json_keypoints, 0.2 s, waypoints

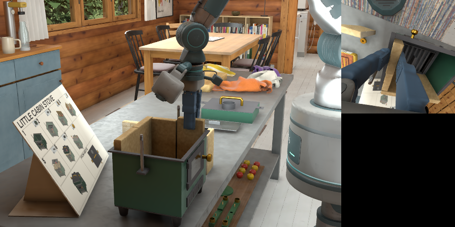R 488 139 211, 1 0 -100, 29 96 0, 19. Base. Camera 479 1291 590, 5 -96 -29, -100 -5 0
{"arm": {"points": [487.1, 139.1, 330.5, 482.7, 120.3, 210.4, 494.2, 158.0, 210.6]}, "base": [0.0, 0.0, 0.000]}

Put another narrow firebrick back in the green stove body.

{"arm": {"points": [488.1, 139.1, 320.5, 485.5, 129.4, 200.5, 491.5, 148.9, 200.5]}, "base": [0.3, 0.3, 0.000]}
